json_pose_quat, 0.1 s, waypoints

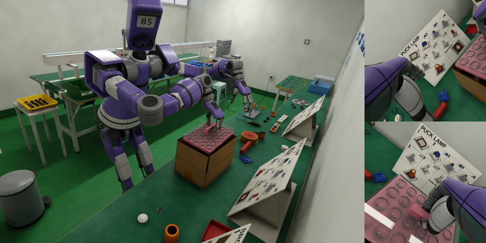R 468 82 1051, -14 0 -99, 99 4 -14, 10, tips 15 33 124, 20 59 125, 5 58 125, -13 58 122. L 496 319 1103, 0 0 -100, -93 37 0, 96, tips 15 12 123, 21 -106 124, 4 -107 125, -13 -107 122. Base. Camera 846 -719 1522, -50 73 -46, 79 60 8
{"right": {"position": [0.468, 0.082, 1.051], "rotation": [0.050, -0.690, -0.720, 0.050], "gripper": 0.010, "thumb": [0.015, 0.033, 0.124], "index": [0.020, 0.059, 0.125], "middle": [0.005, 0.058, 0.125], "ring": [-0.013, 0.058, 0.122]}, "left": {"position": [0.496, 0.319, 1.103], "rotation": [0.001, -0.560, 0.829, 0.002], "gripper": 0.096, "thumb": [0.015, 0.012, 0.123], "index": [0.021, -0.106, 0.124], "middle": [0.004, -0.107, 0.125], "ring": [-0.013, -0.107, 0.122]}, "base": [0.000, 0.000, 0.000]}

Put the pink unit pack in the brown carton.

{"right": {"position": [0.468, 0.082, 1.031], "gripper": 0.000, "thumb": [0.015, 0.061, 0.112], "index": [0.020, 0.040, 0.117], "middle": [0.005, 0.049, 0.121], "ring": [-0.012, 0.055, 0.121]}, "left": {"position": [0.496, 0.319, 1.102], "rotation": [-0.001, -0.560, 0.829, 0.002], "thumb": [0.016, 0.012, 0.123]}}
